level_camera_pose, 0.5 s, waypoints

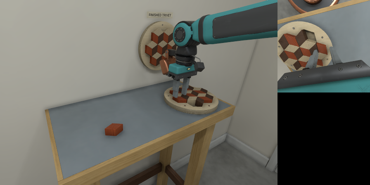R 172 282 586, 0 100 0, -84 0 -54, 39. Camera 342, 1 44 90, 100 -2 0
R543570396500600500416500446039

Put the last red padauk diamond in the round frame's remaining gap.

R504568368500600500461500408044
